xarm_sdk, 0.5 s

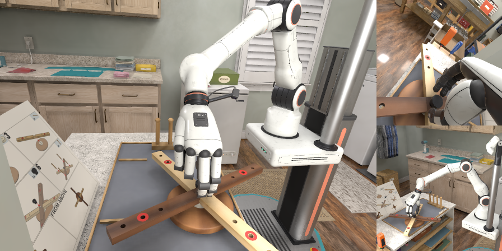R 536 422 97, 0 0 -100, 7 100 0, 40, tips 21 36 176, 33 97 178, 9 97 178, -14 57 94, -30 56 84. Camera 672 878 448, -17 -91 -39, -98 16 6
arm.set_servo_cartesian([535.6, 422.1, 96.8, -179.9, 0.2, 176.1])
arm.set_gripper_position(252)
arm.move_thumb(20.8, 35.5, 176.3)
arm.move_index(33.2, 97.5, 178.4)
arm.move_middle(8.5, 97.0, 177.8)
arm.move_ring(-13.9, 56.9, 93.9)
arm.move_little(-30.1, 55.7, 84.5)

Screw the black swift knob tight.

arm.set_servo_cartesian([533.8, 421.6, 96.6, -180.3, 0.5, 176.1])
arm.set_gripper_position(191)
arm.move_thumb(21.8, 39.5, 176.3)
arm.move_index(33.2, 91.5, 177.4)
arm.move_middle(8.5, 92.0, 177.8)
arm.move_ring(-14.0, 56.8, 93.9)
arm.move_little(-30.4, 55.8, 84.0)
